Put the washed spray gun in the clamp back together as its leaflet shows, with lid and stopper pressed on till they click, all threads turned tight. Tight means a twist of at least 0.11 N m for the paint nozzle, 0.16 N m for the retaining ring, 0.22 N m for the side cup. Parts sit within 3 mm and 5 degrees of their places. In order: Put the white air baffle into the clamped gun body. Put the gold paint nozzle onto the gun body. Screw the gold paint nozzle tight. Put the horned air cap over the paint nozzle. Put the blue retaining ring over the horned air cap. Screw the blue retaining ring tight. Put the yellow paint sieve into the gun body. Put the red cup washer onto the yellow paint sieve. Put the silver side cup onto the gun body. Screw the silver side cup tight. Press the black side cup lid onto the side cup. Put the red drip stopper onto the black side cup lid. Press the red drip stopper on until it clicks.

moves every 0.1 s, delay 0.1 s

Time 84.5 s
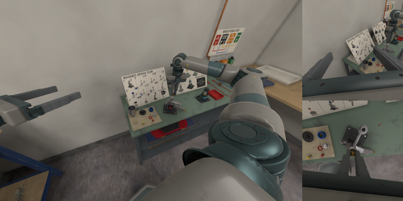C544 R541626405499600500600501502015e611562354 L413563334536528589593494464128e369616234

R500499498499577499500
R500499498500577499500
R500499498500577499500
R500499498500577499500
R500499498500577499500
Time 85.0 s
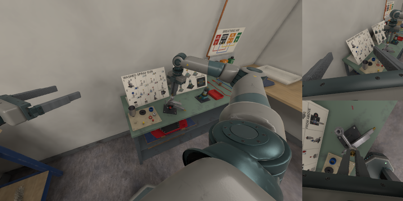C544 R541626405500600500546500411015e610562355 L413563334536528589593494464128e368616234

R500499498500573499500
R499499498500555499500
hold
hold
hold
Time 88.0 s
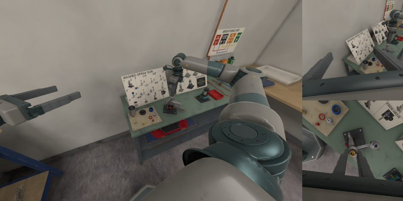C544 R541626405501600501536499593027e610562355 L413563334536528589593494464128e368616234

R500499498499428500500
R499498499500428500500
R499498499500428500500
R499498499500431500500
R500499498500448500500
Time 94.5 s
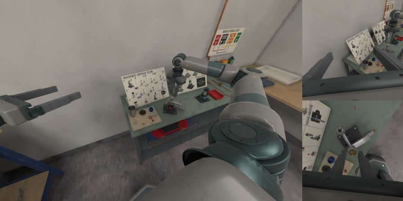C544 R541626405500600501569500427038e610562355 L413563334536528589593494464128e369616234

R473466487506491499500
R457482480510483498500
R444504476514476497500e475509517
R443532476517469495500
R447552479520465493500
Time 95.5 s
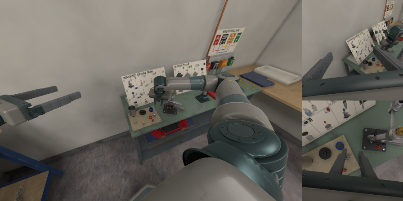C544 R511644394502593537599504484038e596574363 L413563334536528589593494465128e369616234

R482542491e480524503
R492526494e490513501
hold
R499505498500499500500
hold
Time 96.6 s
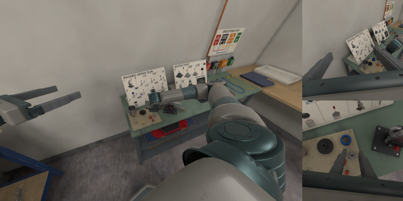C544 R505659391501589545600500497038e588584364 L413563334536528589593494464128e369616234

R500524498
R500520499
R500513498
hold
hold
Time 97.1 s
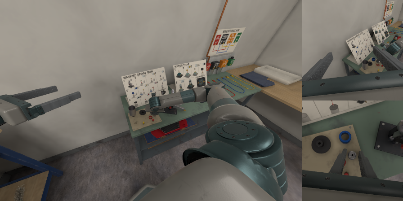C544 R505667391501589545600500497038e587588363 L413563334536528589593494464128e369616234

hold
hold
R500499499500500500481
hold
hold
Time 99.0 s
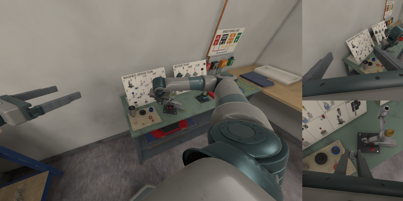C544 R518635396512590542596501471024e595573363 L413563334536528589593494464128e369616234

R555442521501522499500
R561464524501519499500
R552490520501513499500
R535507513501508499500
R518512506
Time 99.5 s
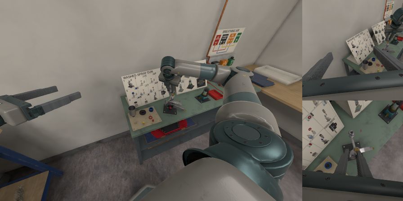C544 R537615404523590538585500447024e604563359 L413563334536528589593494464128e369616234

hold
hold
hold
hold
hold
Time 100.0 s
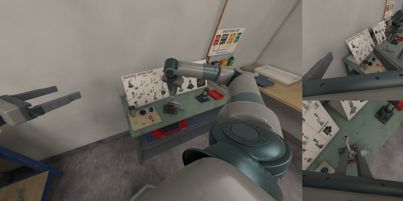C544 R542618406525589537583500444024e607563358 L413563334536528589593494464128e369616234

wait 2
R499500498500499500500
R499502498
R500504498
R500506498
R500506498
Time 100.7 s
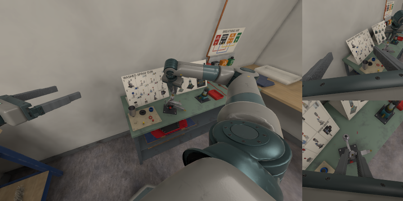C544 R542619406525589537583500445024e607564357 L413563334536528589593494464128e369616234

R500506498
R500506499
R499505499
hold
R499501498
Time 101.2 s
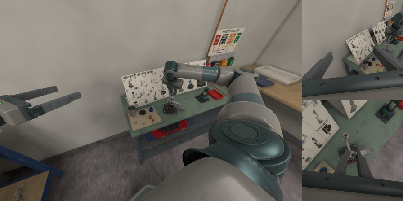C544 R542622406525589537583500445024e607564357 L413563334536528589593494464128e369616234

R500500498
hold
R501499499
R500499499
hold
R500501498
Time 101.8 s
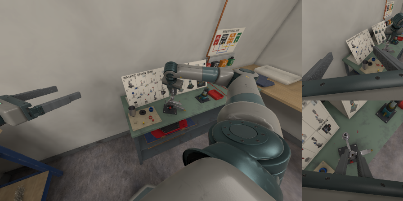C544 R542623406525589537583500445024e607565357 L413563334536528589593494464128e369616234

R500504498
R500506498
R500505499
hold
hold
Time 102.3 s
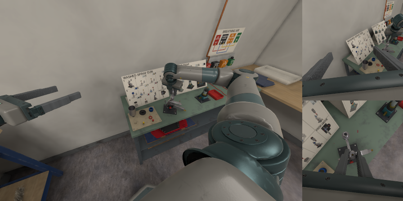C544 R542624406525589538583500445024e607565357 L413563334536528589593494464128e369616234

R500499499
hold
hold
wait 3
R500499499500500500514
hold
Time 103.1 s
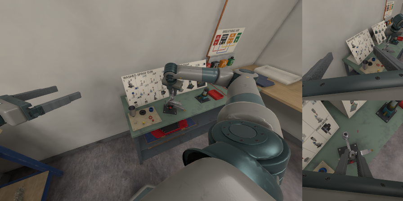C544 R542624406525589537583500445032e607565357 L413563334536528589593494464128e369616234

hold
hold
R499498498
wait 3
R500491499500500500516
R498482499500499500500
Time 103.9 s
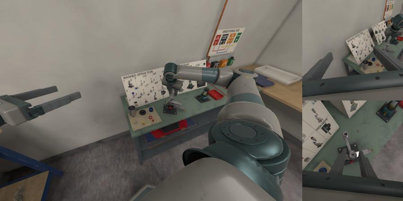C544 R542624406525589537583500445038e607565357 L413563334536528589593494465128e369616234

R489473498496492498500
R476470498492482496500
R461479498487470493500
R451492498483460491500
R449508497481453490500
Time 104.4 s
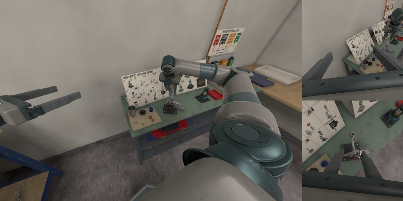C544 R532616406521592533594490467054e600565362 L413563334536528589593494465128e369616234

R453521496480449491500
R460530496481448492500
R466536496481447494500
R470538496483446495500e482510507
R472540496483446497500
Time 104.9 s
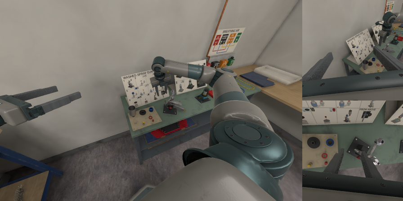C544 R518625405515596522593479530054e591568366 L413563334536528589593494465128e369616234

R472540496485445498500
R472541496485445499500
R471543496486445501500
R470545496487445502500
R469548496489447504500
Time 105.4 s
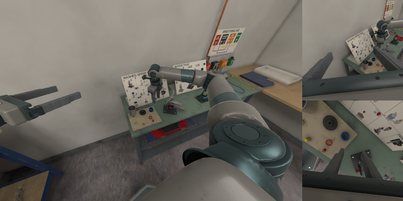C544 R507641404507599509548489587054e584573368 L413563334536528589593494465128e369616234

R470548496491452505500
R478543497494465504500
R486535498497479503500
R493522498
hold
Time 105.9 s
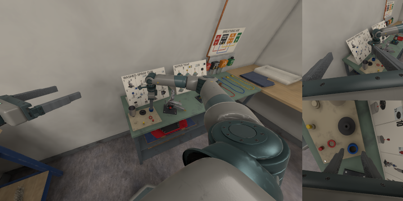C544 R499658403500600500500500600054e577580369 L413563334536528589593494465128e369616234

R499503499500499500500
R500500499
hold
hold
R500503499
R500508499
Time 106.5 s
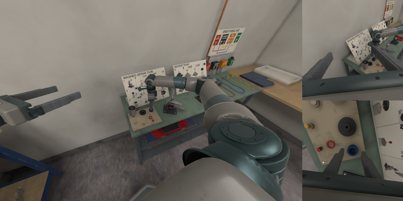C544 R498660403500600500498500600054e576582369 L413563334536528589593494465128e369616234

R500516499
R500522499501500500500
R500522499
R501519498
R501512498
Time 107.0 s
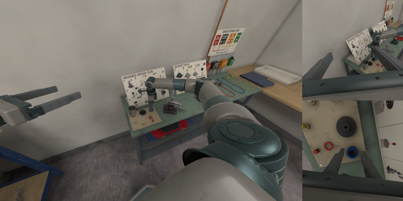C544 R498666404500600500498500600054e575584369 L413563334536528589593494465128e369616234

hold
hold
hold
hold
hold
hold
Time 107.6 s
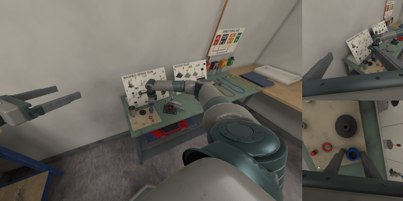C544 R498670403500600500498500600054e575585368 L413563334536528589593494464128e369616234

hold
R501498500
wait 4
R500499498500500500460
R500499498500500500460
R500499498500500500460
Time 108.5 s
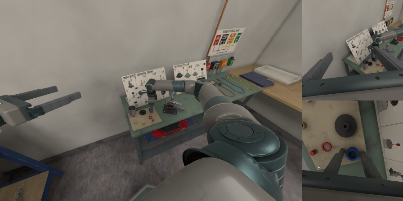C544 R498669404500600500498500600052e575585368 L413563334536528589593494464128e369616234

R500499499500500500490
R500499499500500500490
R500499499500500500490
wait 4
R500490499500499500500
R502480499500495500500
R509462499500484500500
R517448499500471500500
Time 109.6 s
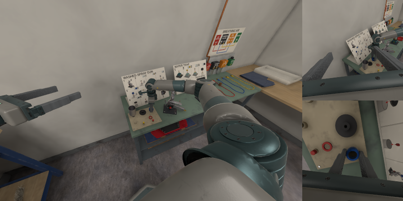C544 R499667403500600500496500600039e576583368 L413563334536528589593494464128e369616234

R524439500500458501500e525466500
R528435500499449500500
R529436499499443500500
R529438499499441500500
R528441499499440500500
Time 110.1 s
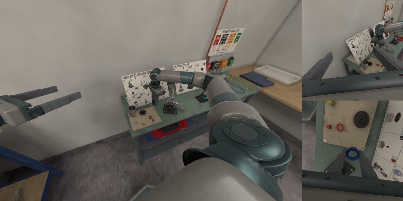C544 R508645404499600500442499581039e587571368 L413563334536528589593494464128e369616234

R528442499499440500500
R527442499500440500500
R529442500500440500500
R535445500500440500500
R544450500500441500500
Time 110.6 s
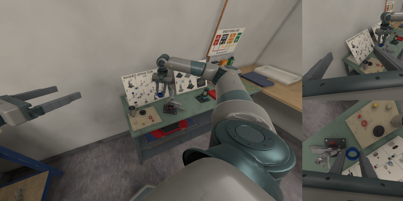C544 R517625404499600500403499524039e594563365 L413563334536528589593494464128e369616234

R555465500500444500500
R561482500500450499500
R550500500500464499500
R534512499
R516513499
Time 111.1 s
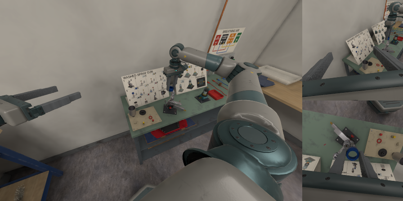C544 R538614405499600500412499453039e608558357 L413563334536528589593494464128e368616234

R506509499
R502503499500499500500
hold
hold
hold
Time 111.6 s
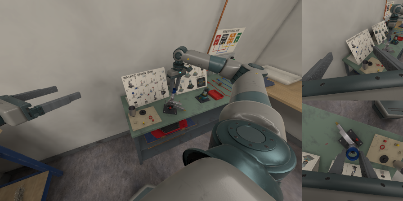C544 R541617405500600500414500449039e610558356 L413563334536528589593494464128e369616234

hold
R499500498
R499501498
R500503498
R500505498
R500506498
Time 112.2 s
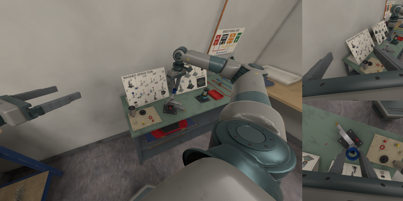C544 R541617405500600500414500449039e610558356 L413563334536528589593494464128e369616234

R500507498
R500507499
R500507499
R500507499
R500506498
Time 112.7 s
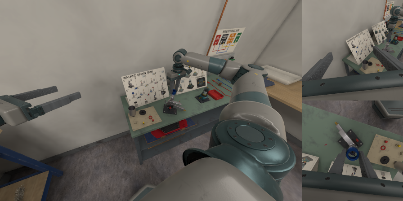C544 R541620405500600499414500449039e610559355 L413563334536528589593494464128e369616234

R499504498
R499502498
R500501499
hold
hold
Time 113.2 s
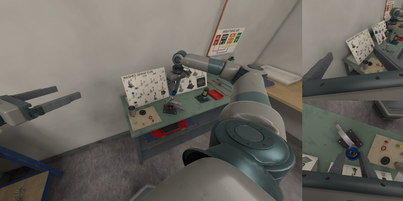C544 R541623405500600500414500449039e610559355 L413563334536528589593494464128e369616234

hold
R500501498
R500503498
R500505498
R500506498
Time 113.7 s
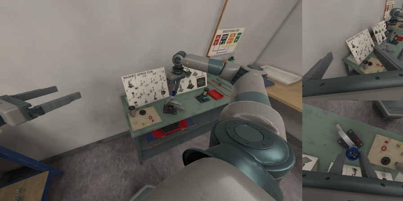C544 R541623405500600500414500449039e610559355 L413563334536528589593494464128e369616234

R500507499
R500507499
R500507499
R499507499
R499506498
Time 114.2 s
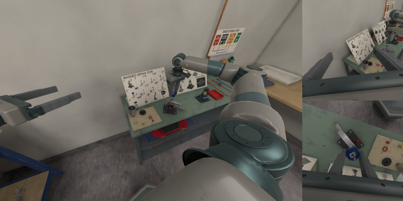C544 R541627405500600500414500449039e610560355 L413563334536528589593494464128e369616234

R500506498
R500506498
hold
hold
R500498498
hold
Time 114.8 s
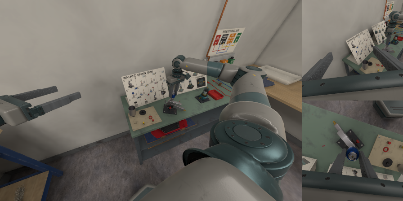C544 R541629405500600500414500449039e610561355 L413563334536528589593494465128e369616234

hold
hold
hold
hold
R500499499500521500500
R500499499500543500500
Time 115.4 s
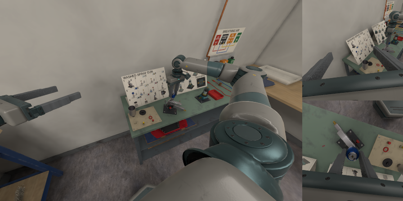C544 R541629405500600500413500451039e610560355 L413563334536528589593494464128e369616234

R500499499500562499500
R500499498500570499500
R500499498500573499500
R500499498500574499500
R500499498500574499500
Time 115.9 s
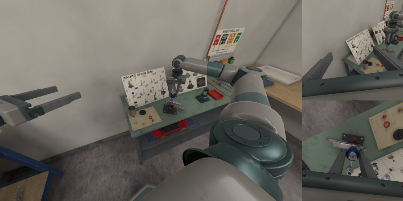C544 R541629405500600500403500526039e610561355 L413563334536528589593494465128e368616234

R500499498500574499500
R500499498500574499500
R500499498500574499500e496500503
R500499498499575499500
R500499498499575499500
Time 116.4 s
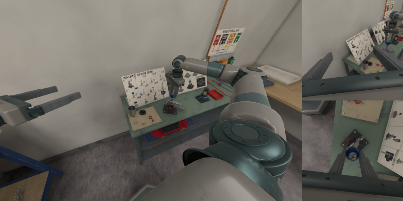C544 R541629405500600500466500594039e610561355 L413563334536528589593494464128e368616234

R500499498499575499500
R500499498499574499500
R500499498499574499500
R499499498500574499500
R499499498500575499500e498499502
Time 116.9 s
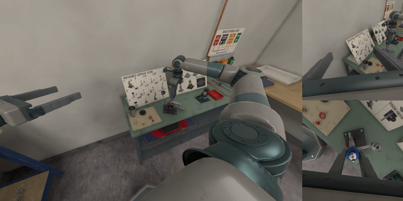C544 R541629405500600500567500574039e610562355 L413563334536528589593494465128e369616234

R499500498500575500500
R499500499500575500500
R499500499500574499500
R499500499500574499500
R499500499500574499500
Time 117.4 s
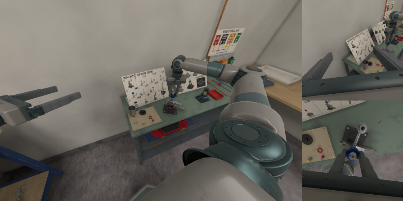C544 R541629405499600499600501496039e610561355 L413563334536528589593494464128e369616234

R499500499500574499500
R500500499500575499500
R500500499500575499500
R500500499499575499500
R500500499499574499500e495500504
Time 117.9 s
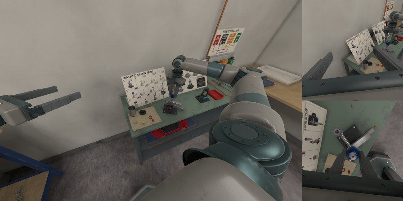C544 R541629405499600500553501415039e611562355 L413563334536528589593494464128e369616234

R500500499499571499500
R500500499499553499500
hold
hold
hold
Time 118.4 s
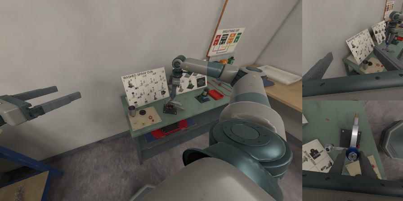C544 R541629405499600500481500402039e610561355 L413563334536528589593494464128e369616234

hold
hold
R500500498499500499512
hold
hold
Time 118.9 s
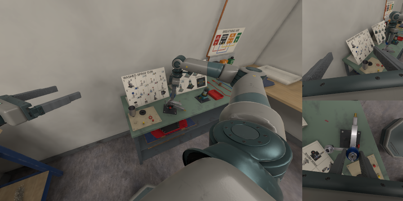C544 R541629405500600500479500402051e610562355 L413563334536528589593494464128e369616234

R500499499500500500500
R500498499500496500500
R500498499501477500500
R500498499501456500500
R500499499501438500500
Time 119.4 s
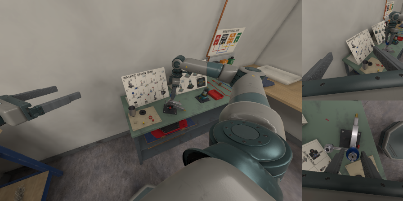C544 R541629405500600500496500400051e610562355 L413563334536528589593494464128e369616234

R500498499500429500500
R500498498500425500500
R500498498500423500500
R500499498500423500500
R500499499500423500500e499498501
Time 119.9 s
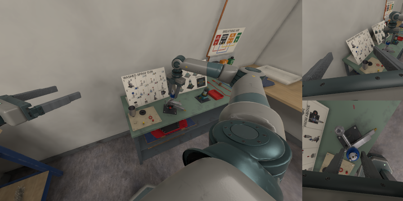C544 R541629405500600500580500440051e610562355 L413563334536528589593494464128e369616234

R500499499501423500500
R499498499501423501500
R499498499501423501500
R500498498500423500500
R500499498500423500500
